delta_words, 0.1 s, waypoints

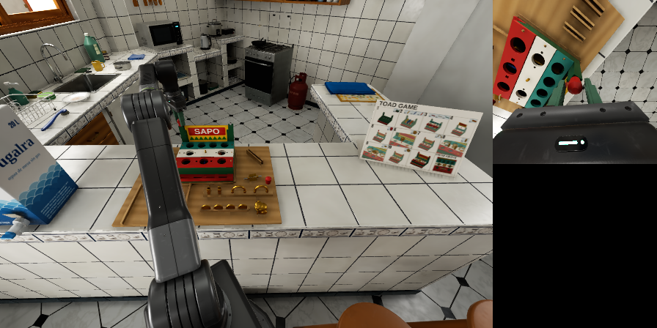R -311 471 818, 1 100 0, -66 0 75, 37. Base. Head -32 42. Camera 675, 0 67 74, 100 0 0

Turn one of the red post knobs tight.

R up 1 cw 1 close 37 B500499500 E502500
